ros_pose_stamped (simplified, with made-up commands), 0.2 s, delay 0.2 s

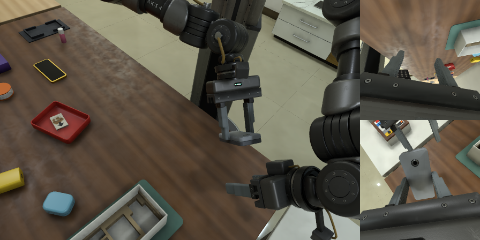R 463 53 158, 62 35 -70, 48 -88 -1, 49. L 569 86 127, -31 -49 -82, 58 -78 24, 66. Base. Camera 827 -41 588, -64 -7 -77, -22 97 10
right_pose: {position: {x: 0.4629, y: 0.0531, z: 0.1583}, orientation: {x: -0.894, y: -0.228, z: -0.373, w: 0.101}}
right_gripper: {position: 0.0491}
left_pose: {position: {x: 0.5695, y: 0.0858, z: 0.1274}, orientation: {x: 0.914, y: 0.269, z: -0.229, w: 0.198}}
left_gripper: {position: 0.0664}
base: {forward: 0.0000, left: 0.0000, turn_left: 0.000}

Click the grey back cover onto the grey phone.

right_pose: {position: {x: 0.3944, y: 0.0136, z: 0.1180}, orientation: {x: -0.982, y: 0.014, z: -0.157, w: 0.104}}
right_gripper: {position: 0.0392}
left_pose: {position: {x: 0.5693, y: 0.0865, z: 0.1274}, orientation: {x: 0.914, y: 0.269, z: -0.229, w: 0.198}}
base: {forward: 0.0002, left: 0.0000, turn_left: 0.000}
